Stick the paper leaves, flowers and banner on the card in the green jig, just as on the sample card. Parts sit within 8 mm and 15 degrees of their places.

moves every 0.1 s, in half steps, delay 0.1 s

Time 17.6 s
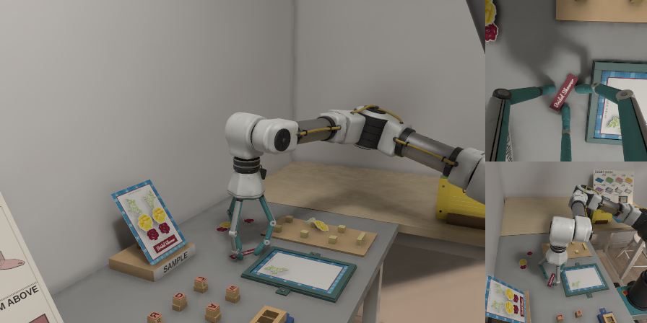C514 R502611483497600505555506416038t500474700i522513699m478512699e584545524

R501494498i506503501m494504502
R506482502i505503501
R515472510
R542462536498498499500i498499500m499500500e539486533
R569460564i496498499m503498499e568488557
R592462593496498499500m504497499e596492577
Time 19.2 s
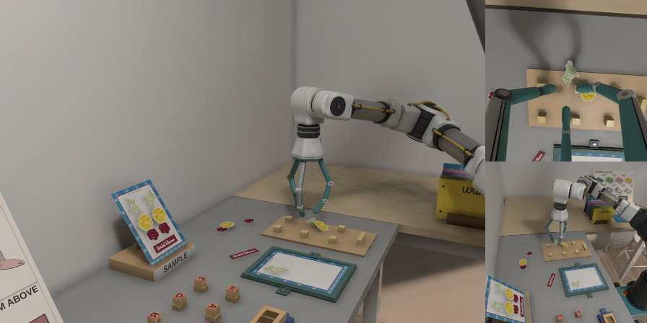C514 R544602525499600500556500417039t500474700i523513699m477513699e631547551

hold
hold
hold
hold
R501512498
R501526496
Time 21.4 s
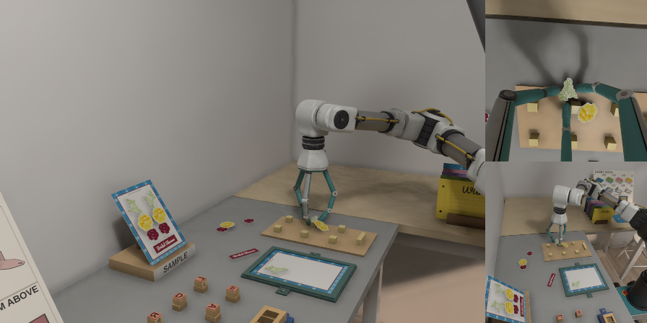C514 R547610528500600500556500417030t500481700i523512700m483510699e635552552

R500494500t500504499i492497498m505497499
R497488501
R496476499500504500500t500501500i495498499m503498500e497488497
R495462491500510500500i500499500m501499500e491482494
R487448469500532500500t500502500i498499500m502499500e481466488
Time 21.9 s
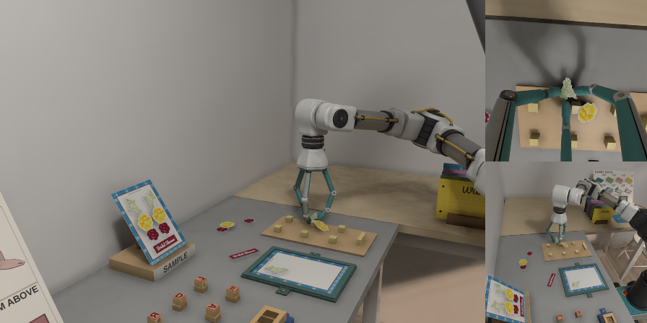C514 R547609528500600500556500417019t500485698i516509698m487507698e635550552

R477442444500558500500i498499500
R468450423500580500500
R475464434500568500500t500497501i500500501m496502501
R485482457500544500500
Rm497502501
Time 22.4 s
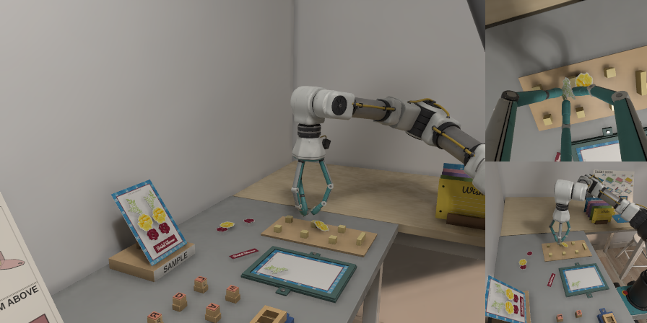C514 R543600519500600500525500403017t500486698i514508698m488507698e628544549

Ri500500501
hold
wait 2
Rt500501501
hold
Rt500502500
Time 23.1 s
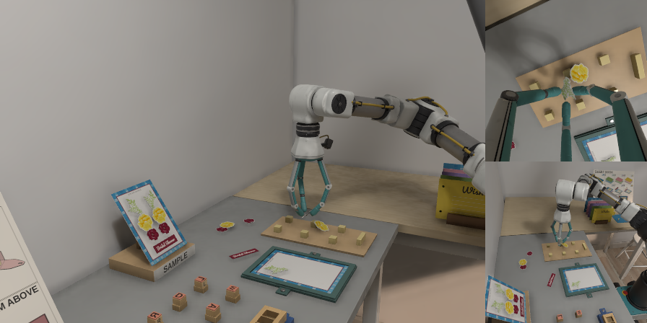C514 R542600517500600500516500401021t500484700i515508700m485509699e627543548

Rt500503500
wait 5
R489502496498490499500
R477506493496480499500
R467512491494472498500
R462512492494470498500
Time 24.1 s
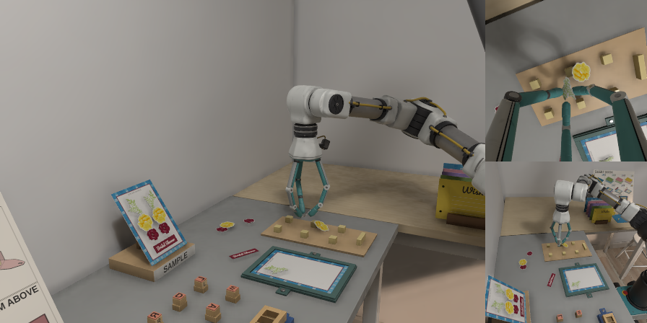C514 R540600517501600498522498402019t500487700i515508700m485509699e626543548

R462512492494470500500
R464514492494470500500
R475518492496478500500
R485520494
R495522496
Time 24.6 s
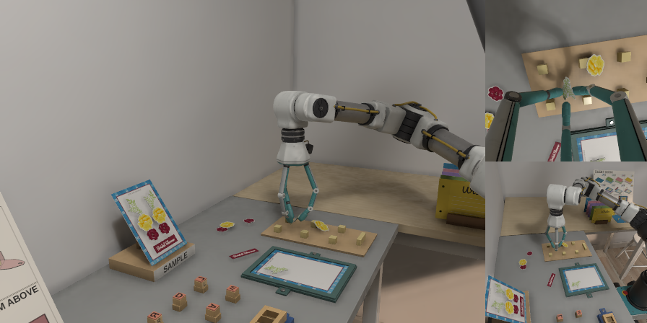C514 R534604516502600495539494408019t500487700i515508700m485509699e619546547

R499520497
R501520498
R501516498e499508502
R501514498e499508502
R501510496e497506501
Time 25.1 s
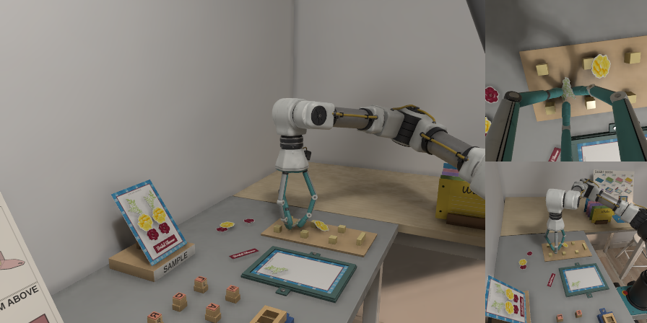C514 R533608516502600494540494409019t500487700i515508700m485509699e618548547

R501510496e499508502
R501510498t500500499e499508502
Rt500499499
hold
hold
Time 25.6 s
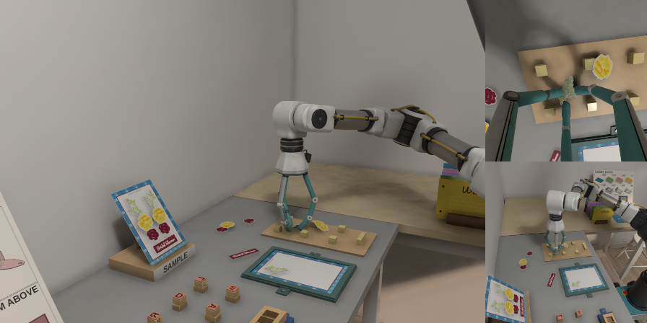C514 R533610516502600495540494409020t500487699i516510700m485509699e619549548

hold
Ri502501500m498501500
hold
Rm498501500
R501500496i502501500m498501500
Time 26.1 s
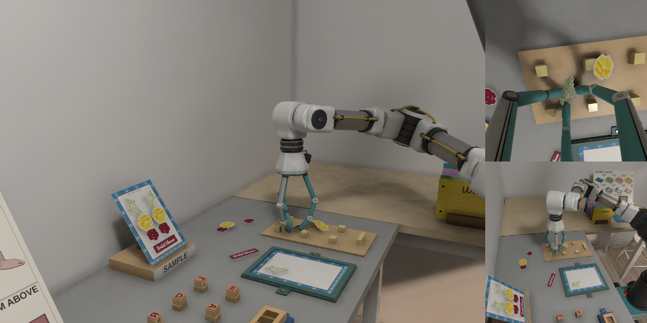C514 R533610516502600495540494409023t500486699i518511700m483510699e619549548

Rm498501500
Rm498501500
Ri502501500m497501500
Ri503501500m497501500
Rm497501500
Ri503502500m497502500
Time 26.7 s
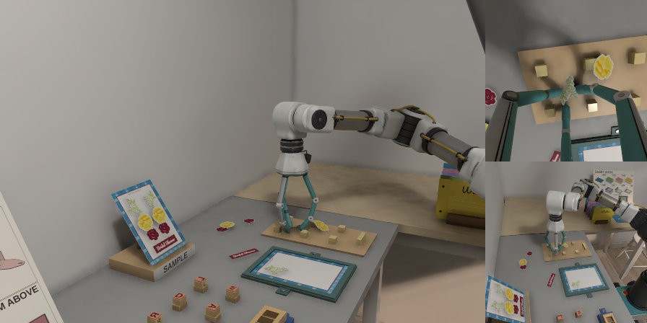C514 R533610516502600495540494409028t500486699i520512700m478512699e619549548

Ri504503501
Ri504503501m497502500
Ri504503501m497502500
Rm497502500
Ri504502501
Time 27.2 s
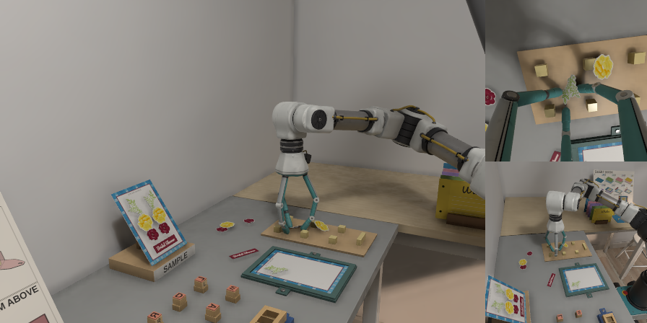C514 R533610516502600495540494409034t500486699i523514700m474515700e619549548

Ri504502501
hold
Ri504502501
hold
Ri504501501
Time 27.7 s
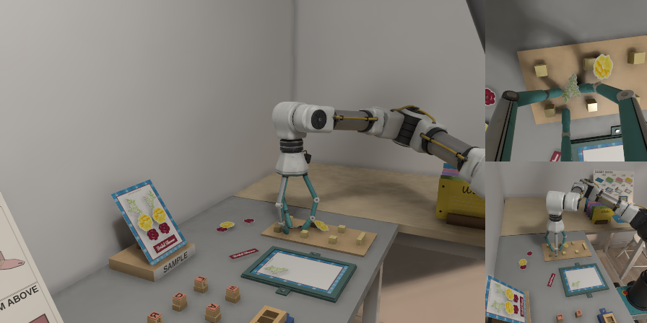C514 R533610516502600494540494409036t500486699i524515700m473516700e619549548

hold
R501496498i504501501
R501492498498500499500
R501488498i504501500
R501484498496500499500
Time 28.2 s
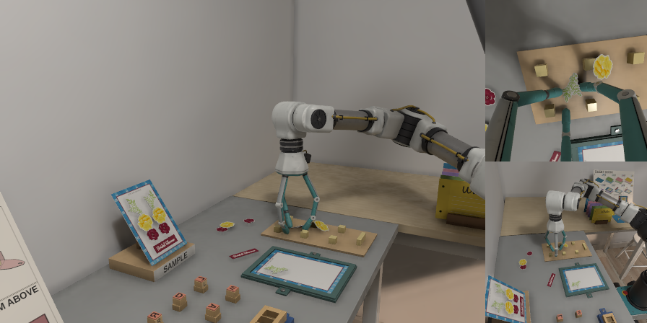C514 R533610516503600494540493409038t500486699i527515701m473516700e619549548

R501484498i502501500
Ri502502500
Ri502502500
Ri502502500
Ri502502500
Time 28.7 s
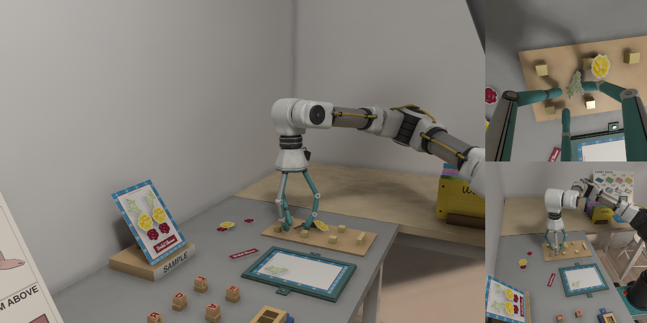C514 R533608516503600493540492409041t500486699i530518701m473516700e619548547

hold
hold
Ri500499499
Ri498498501
Ri499499501
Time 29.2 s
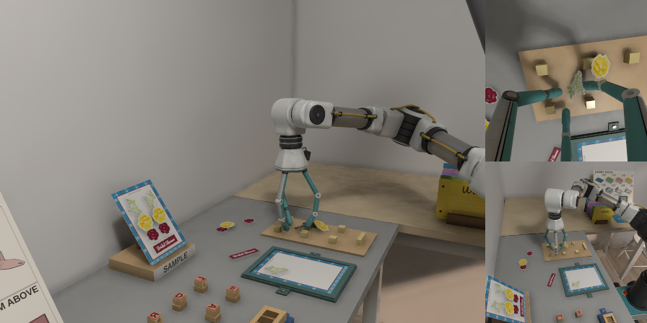C514 R533608516503600493540492409041t500486699i531518700m473516700e618548547

Ri499499501
Ri497498500
hold
Ri497498500
Ri497498500
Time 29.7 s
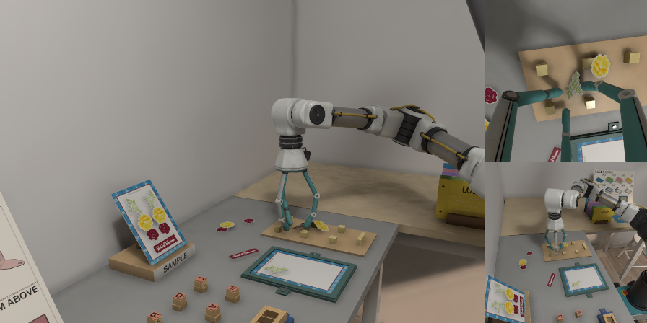C514 R533608516503600493540492409039t500486699i528516701m473516700e618548547

Ri497498500
Ri497498500
Ri497498500
Ri497498500
Ri497498500
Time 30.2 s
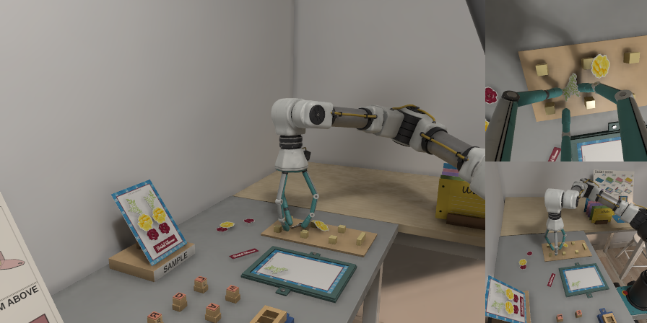C514 R533608516503600493540492409035t500486699i523513701m473516700e618548547

Ri497498500
Ri497498500
Ri496498500
hold
Ri496498499
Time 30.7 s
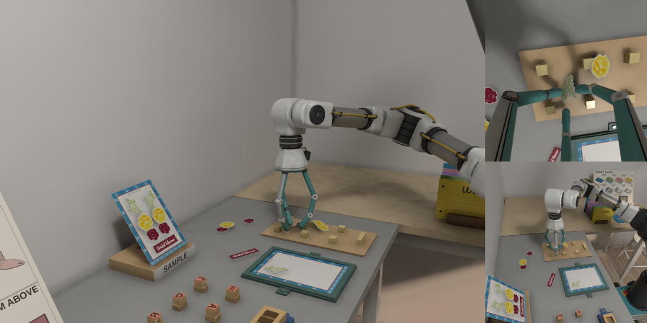C514 R533608516503600493540492409031t500486699i518510701m473516700e618548547

Ri496498499
Ri496498499
hold
Ri497498500
hold
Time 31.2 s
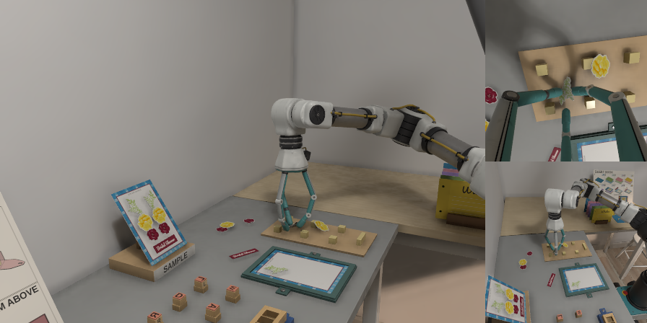C514 R533608516503600493540492409027t500486699i513507700m473516700e618548547

Ri497498500
Ri497498499
Ri497498499
hold
hold
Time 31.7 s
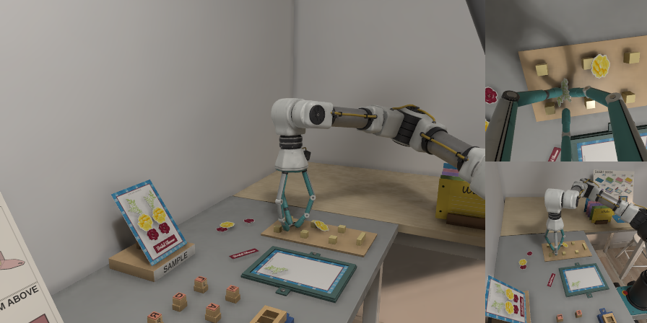C514 R533608516503600493540492409024t500486699i509504700m473516700e618548547

Ri499500500
hold
R503496497
R508496497498500499500
R512498496496500499500
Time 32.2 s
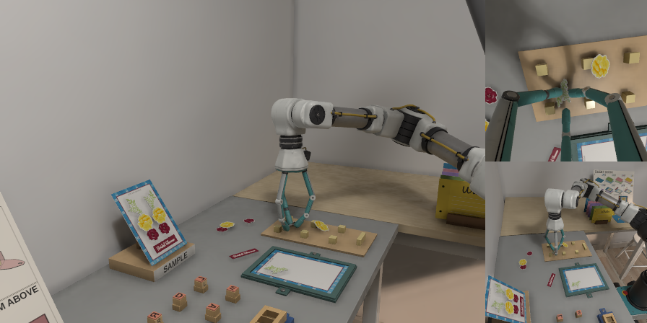C514 R534608516503600492540492409023t500486699i507504700m473516700e619548547

R510502497
R508508497
R503510497
R501508496
hold
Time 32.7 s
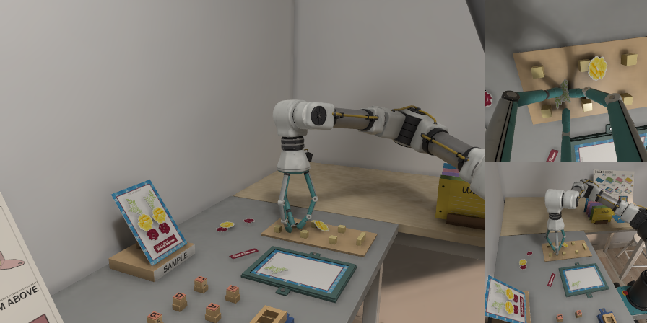C514 R535609515504599491540490409023t500486699i507505700m473516700e620549548

R501502498i500498500
Ri500497499
Rt500501500i499496499
Ri499495499
hold
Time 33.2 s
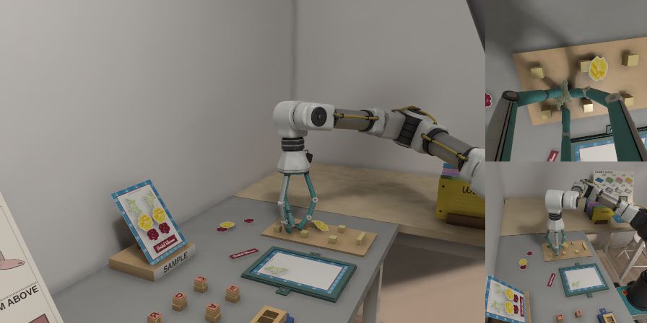C514 R535609515504600491540490409023t500486699i508505700m473516700e620550548

R499502497496500499500i498495499
R498504499491500496500
R497504501489498496500
R498504499491498494500
hold
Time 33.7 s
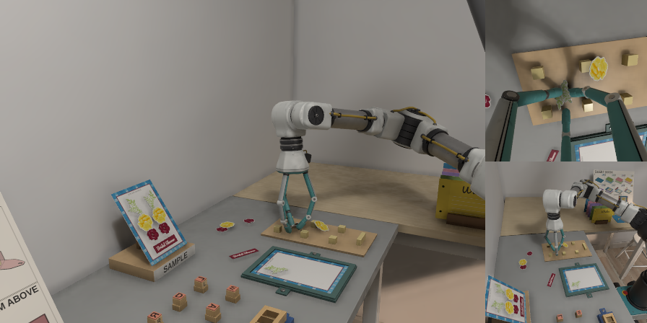C514 R535609516505599487540486410023t500486699i508503700m473516700e619550548

Ri499501500
R501504496498500499500i499502500
Ri499502500
Ri498500499
Ri504502499
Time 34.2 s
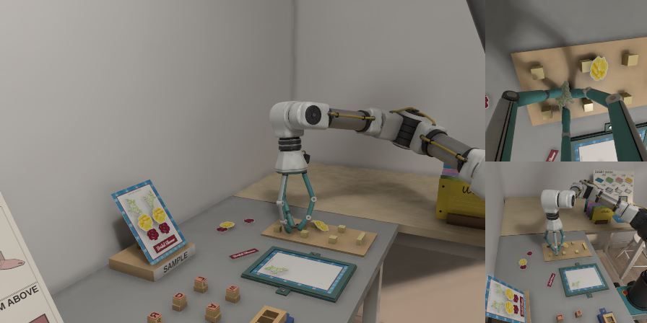C514 R535610515506599486540484410024t500486699i508507700m473516700e619551548

hold
Ri505501499
Rt500499500i506500499
Ri506501499
Ri507503500
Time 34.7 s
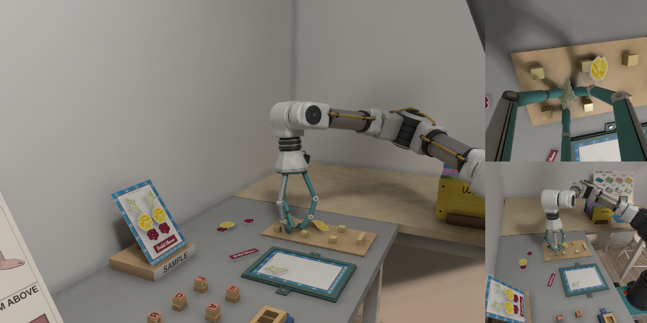C514 R535610515506599486540484410028t500486698i515508698m473516700e619551548

Ri509506502
R501500498i509508502
Ri508509502
Ri506507502
Ri502503501
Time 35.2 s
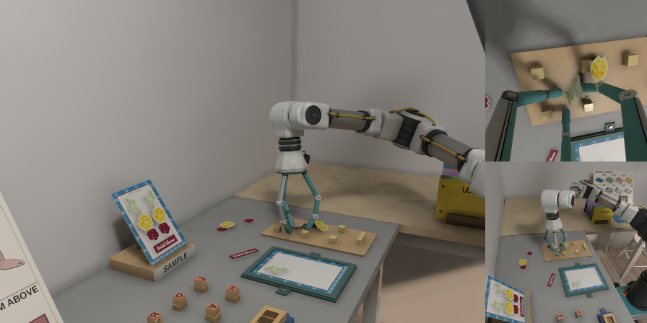C514 R535610515506599485540484410040t500486698i528520701m473516700e619551548

Ri497497500
Ri492491498
Ri492490498
Ri493490498
Ri496495498
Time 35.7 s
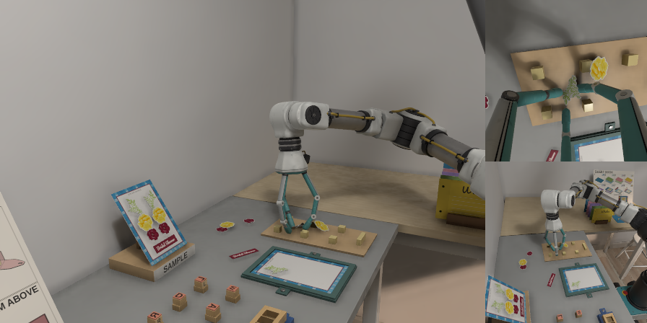C514 R535610515506599485540484410033t500486698i521511700m473516700e619551548

Ri500501500
Ri504509501
Ri506513502
Ri506513502
Ri506508502
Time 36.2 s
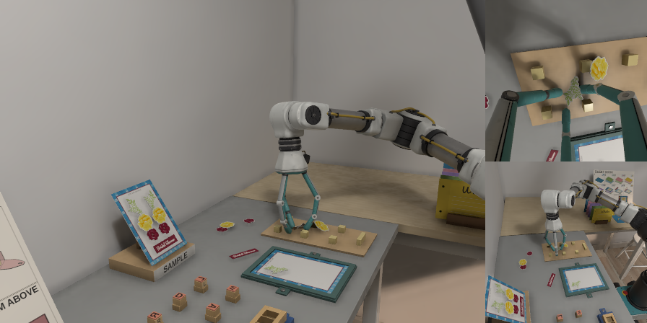C514 R535610515506599485540484410037t500486698i524519700m473516700e619551548

Ri504499501
Ri500491499
Ri495488498
Ri494487498
Ri493490498
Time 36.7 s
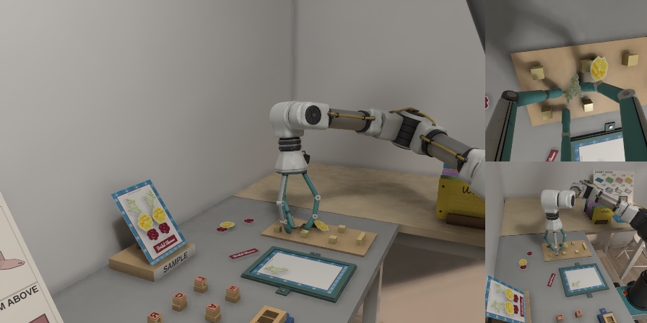C514 R535610515506599485540484410035t500486698i525513700m473516700e619551548

Ri494496498
Ri496505500
Ri502510501
Ri506513502
Ri507511502
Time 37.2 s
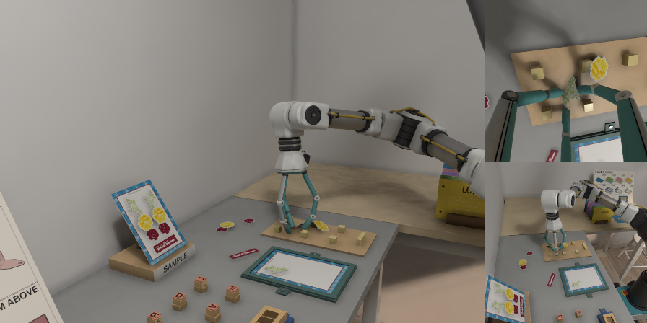C514 R535610515506599485540484410033t500486698i520514699m473516700e619551548

Ri508507502
Ri506499501
Ri501491499
Ri495488498
Ri493488498
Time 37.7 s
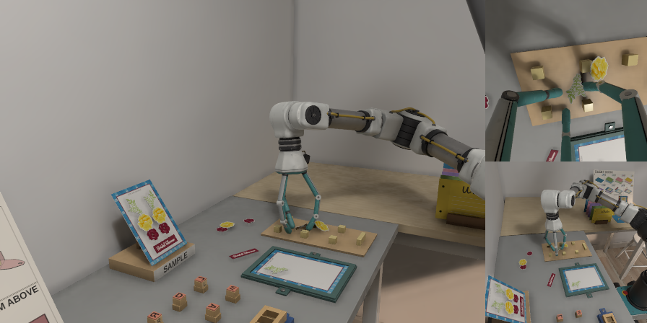C514 R535610515506599485540484410037t500486698i527514700m473516700e619551548

Ri492492498
Ri492498499
Ri494506500
Ri501510501
Ri505512501
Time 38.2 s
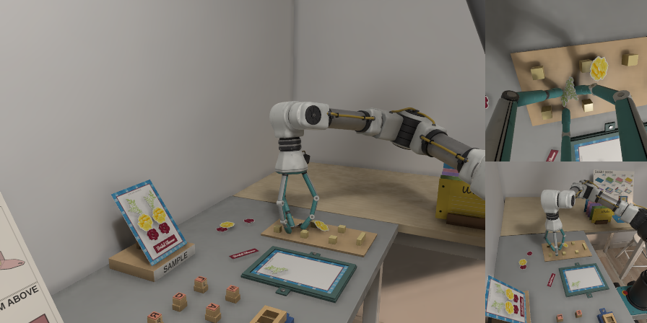C514 R535610515506599485540484410030t500486698i517512699m473516700e619551548

Ri508509502
Ri510504502
Ri510496501
Ri504493499
Ri497489498
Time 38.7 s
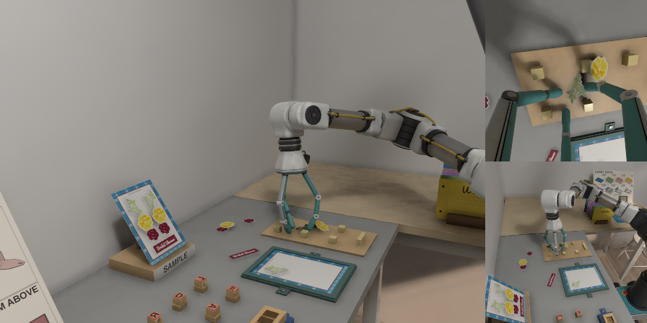C514 R535610515506599485540484410040t500486698i531517701m473516700e619551548

Ri492491498
Ri490495498
Ri489501499
Ri492505500
Ri498508501
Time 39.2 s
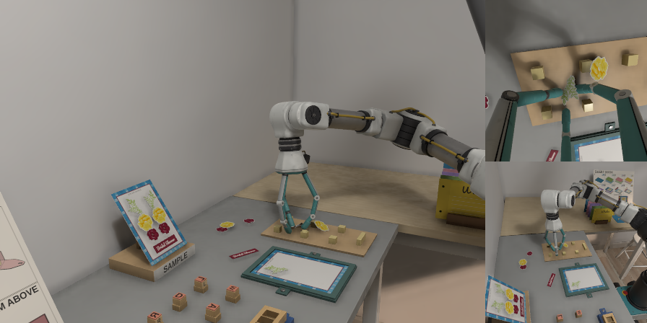C514 R535610515506599485540484410031t500486698i518511699m473516700e619551548

Ri506510502
Ri510506502
Ri512501502
Ri510496500
Ri505493499
